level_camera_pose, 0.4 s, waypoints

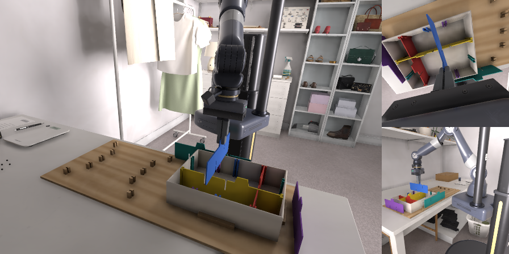R 100 260 588, -1 100 1, -91 -1 40, 2. Base. Camera 452, 1 36 93, 100 -4 0
R525565397499600501409499540002 B500500500

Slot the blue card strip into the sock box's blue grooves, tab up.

R533568394500600500409500542000
